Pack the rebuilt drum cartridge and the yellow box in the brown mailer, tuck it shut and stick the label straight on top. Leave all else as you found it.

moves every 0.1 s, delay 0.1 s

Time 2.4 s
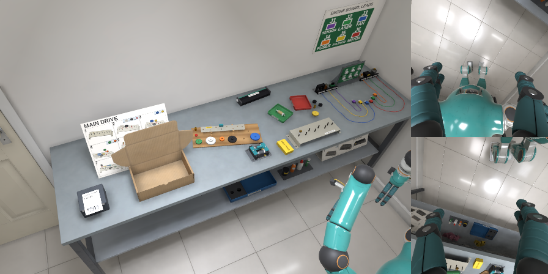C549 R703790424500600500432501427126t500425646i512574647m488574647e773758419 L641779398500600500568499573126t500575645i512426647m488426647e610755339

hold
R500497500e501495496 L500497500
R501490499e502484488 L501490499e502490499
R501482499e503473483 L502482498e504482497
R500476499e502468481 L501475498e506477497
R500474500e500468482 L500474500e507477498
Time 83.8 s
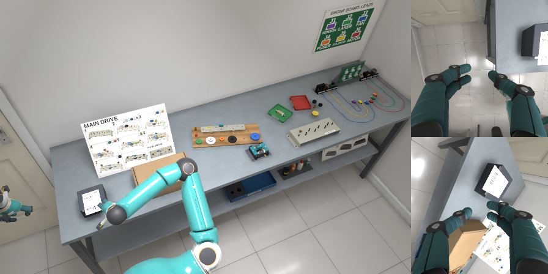C549 R401796401462577551430440539026t500478645i512521647m488521647e483745418 L320780387490597522596503529030t500524645i512477646m488477647e321762309

R478513497502515511500
R479513497502515510500
R479513496502516510500
R478513497503516511500
R478512497503515511500
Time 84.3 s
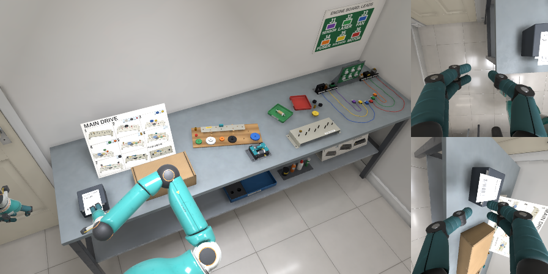C549 R388803399465566567460425553026t500478645i512521647m488521647e462748409 L319780387490597522596503529030t500524645i512477646m488477647e321762309

R480512497502514510500
R488508498501509506500e483504488
hold
R500499500
hold
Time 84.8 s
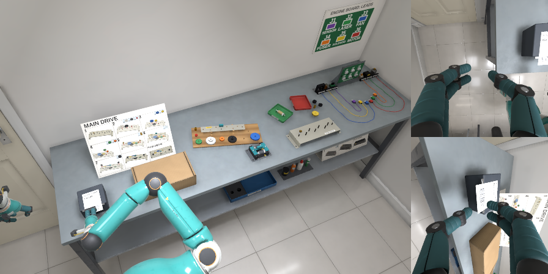C549 R383806399469562572475421556026t500478645i512521647m488521647e455750404 L320780387490597522596503529030t500524645i512477646m488477647e321762309

R499501501
R494507508500501500500
R489512515500502500500
R489515518
R492514517
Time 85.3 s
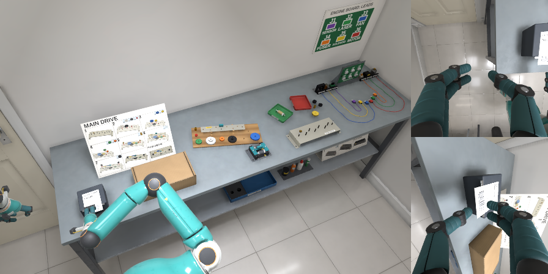C549 R380809403470562573476421557026t500478645i512521647m488521647e454753405 L319780387490597522596503529030t500524645i512477646m488477647e321762309

R495512514
R496509511
hold
R499501502
hold
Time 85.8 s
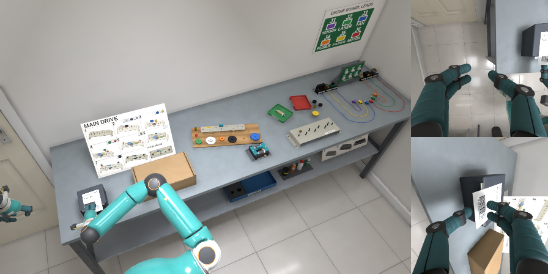C549 R377814409470562573476421557026t500478645i512521647m488521647e453757407 L319780387490597522596503529030t500524645i512477646m488477647e321762309

Rt500505500i500495500m500494500
hold
Rt500505500i500495500
Rt500505500i500495500m500494500
Rt500505500i500495500m500494500
Rt500505500i500495500m500494500
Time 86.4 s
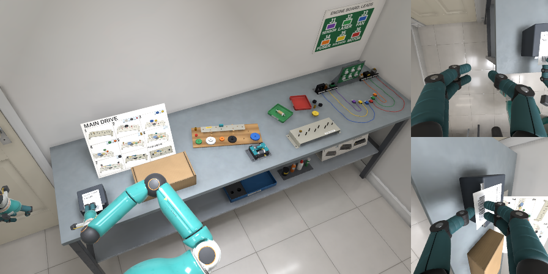C549 R377814409470562573476421557013t500484645i512515647m488514647e453757408 L319780387490597522596503529030t500524645i512477646m488477647e321762309

Rt500505500i500495500m500494500
Rt500505500i500495500m500494500
Rt500505500i500495500m500494500
Rt500501500i500495500m500499499
Rt500502499i500499499m500497498
Rt500505497i500497498m500494497
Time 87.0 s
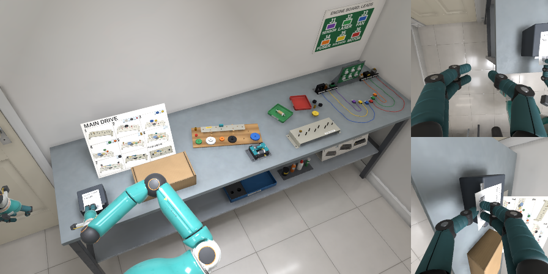C549 R377814409470562573476421557001t500490646i512508647m488508648e453757407 L319780387490597522596503529030t500524645i512477646m488477647e321762309

Rt500509496i500495497m500492497
Rt500509496m500492497
hold
Rm500492497
Ri500494498
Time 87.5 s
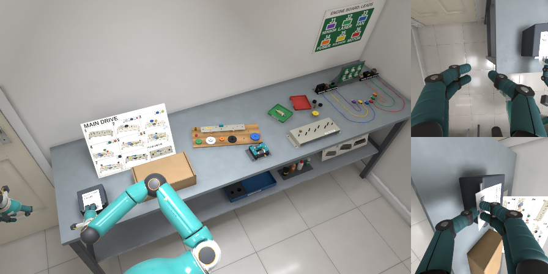C549 R377814409470561573476421557000t500492645i512508646m488508647e453757407 L319780387490597522596503529030t500524645i512477646m488477647e321762309

hold
hold
R501495498
R501490497
R502484495e503490497
R502480494e504487496
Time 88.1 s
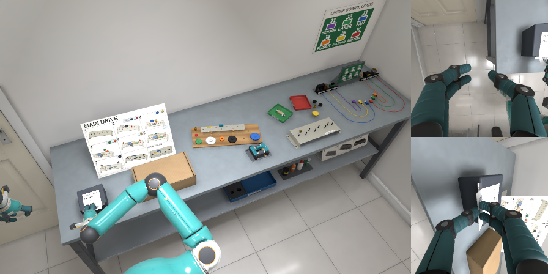C549 R377811408470562573476421557000t500493644i512507646m488506646e454756407 L319780387490597522596503529030t500524645i512477646m488477647e321762309

R503477494e505485495
R503474494
R503470492
R504467492
R506464492
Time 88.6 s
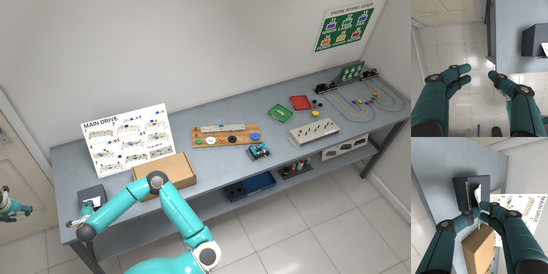C549 R379797404470562573476421557000t500493644i512507646m488505646e456749405 L319780387490597522596503529030t500524645i512477646m488477647e321762309

R511462495e514479495
R524471506e526482506
R537484517e537489518
R543494525e543496524
R544498528e546500524
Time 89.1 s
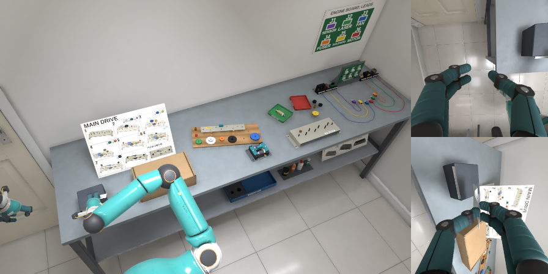C549 R394783409470562573476421557000t500493644i512507646m488505646e472740409 L320780387491597522596503529030t500524645i512477646m488477647e321762309

R545500528e548503522
R545500528500501500500e550504519
R545500528e551505515
R541500525e549506511
R526501516
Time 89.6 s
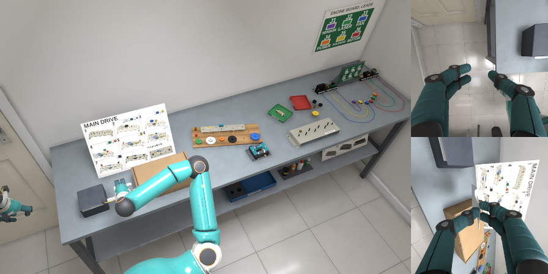C549 R416783422470562573477421557000t500493644i512507646m488505646e494742418 L320780387491597522596503529030t500524645i512477646m488477647e321762309

R509500505
Rt500505498i500494497m500495498
hold
hold
B501497500
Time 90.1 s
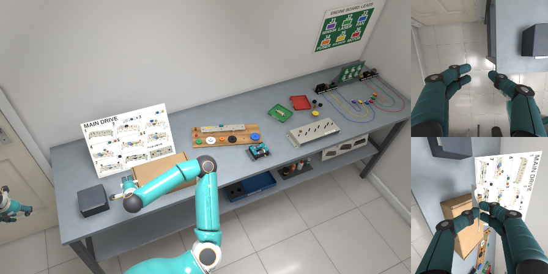C549 R420783425470562573477421557000t500493644i512507646m488506646e502743420 L319780387490597522596503529030t500524645i512477646m488477647e321762309

B503491500
B506485500
B508479500
B510475500
B512471501
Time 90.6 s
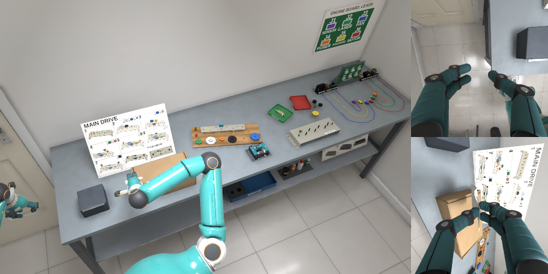C549 R425783430470562573477421557000t500493645i512506646m488506646e506743424 L325780392491597522596503529030t500524645i512477646m488477647e326762313

B513468501
B514465500
B514464500
B514465500
B513466500
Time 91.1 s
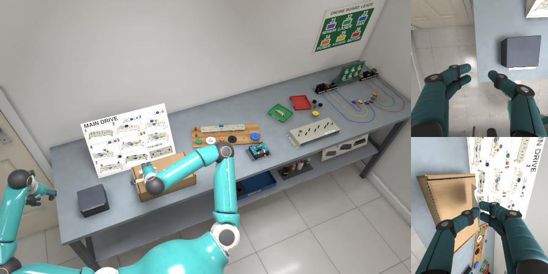C549 R439783444470562573477421557000t500493645i512506646m488506646e520743438 L339780406490597522596503529030t500524645i512477646m488477647e339762327

B513468500
R500500500 B512471501
B510475501
B508480500
B505486500
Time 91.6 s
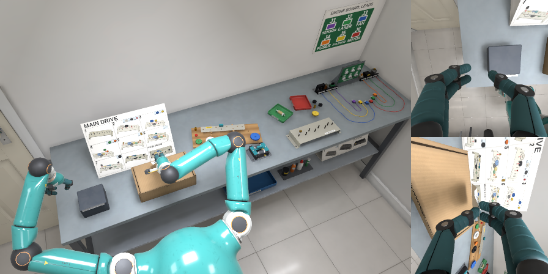C549 R451783456470562572476422557000t500493645i512506646m488506646e532743450 L351780418490597522596503529030t500524645i512477646m488477647e351762339

B503492500
hold
hold
R500511505 L518504511499500499500
R501522510 L538506523497500499500
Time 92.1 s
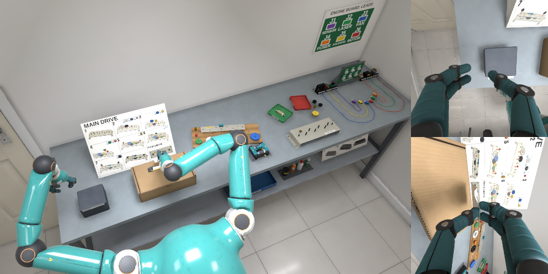C549 R453783458470562573476421557000t500493645i512507646m488506646e535743453 L353780420491597522596503529030t500524645i512477646m488477647e355762342

R501526511 L547508529496501499500
R501522507 L546508528496501499500
R501518499501500500500 L544508526497500498500e510495535
R502514495 L544507526497500498500e513493535
R503512493 L545507527497500498500e516493537
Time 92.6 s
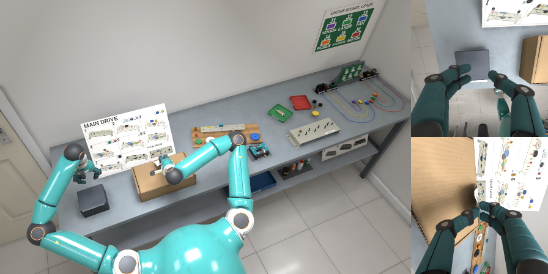C549 R454795461470561573476421557000t500493645i512506646m488506646e535749457 L378785435493599515596502528030t500524645i512477646m488477647e358760360

R503511493 L546508528497500499500
R503511493 L545508527497501499500e521493536
R503512493499500500500 L545508527497501498500e525490535
R503512493498500500500 L545507527497500498500e527492534
R502512494496500499500 L545508527497500498500e530496536
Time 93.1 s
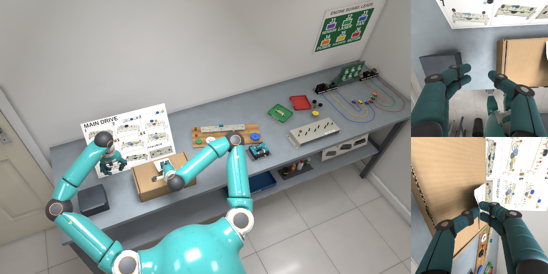C549 R455801457470562573476421557000t500493645i512506646m488506646e532751458 L402789449496600509596502527030t500524645i512477646m488477647e369756380

R501512495493500497500 L544507527497500498500
R501512496489500495500 L544508527497501499500
R501509498486500494500e505502501 L545508527497501499500
R501507500485500494500e507501501 L544508526497500499500
R500503501491500497500 L541510523498500499500
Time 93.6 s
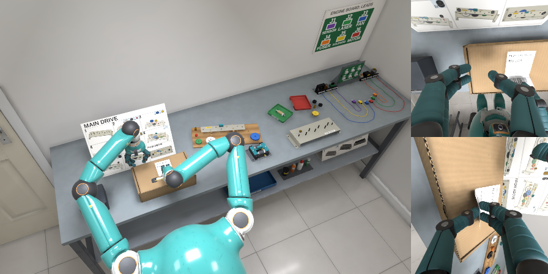C549 R456807455476576560471435570000t500493644i512506646m488506646e533753459 L427793464499600502596501527030t500524645i512477646m488477647e387756399

R500502501497500499500 L537513519499500499500
L531516514
L526517510
L522519507
L518519505
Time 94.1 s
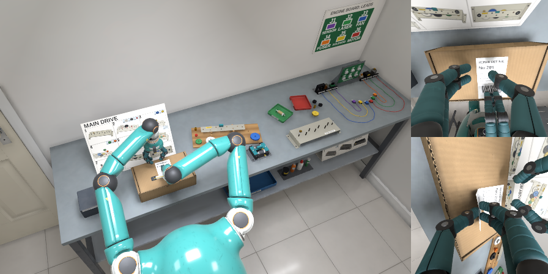C549 R456808455477580556470439574000t500493645i512506646m488506646e534753459 L444801472499600500596501527030t500524645i512477646m488477647e404759410

L511519503
L504517501
L500511501
hold
L500500500
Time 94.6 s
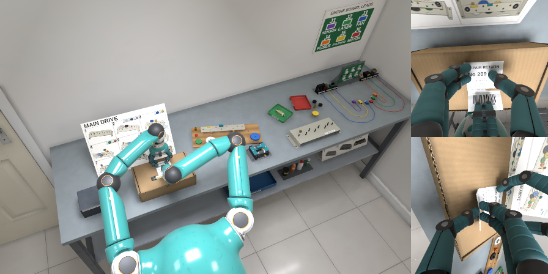C549 R456808455477580556470439574000t500493645i512506646m488506646e534753459 L449809473500600500596500527030t500524645i512477646m488477647e405763412

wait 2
L500503500
L500506500
L500507500
L500508501
L500510501i500500501
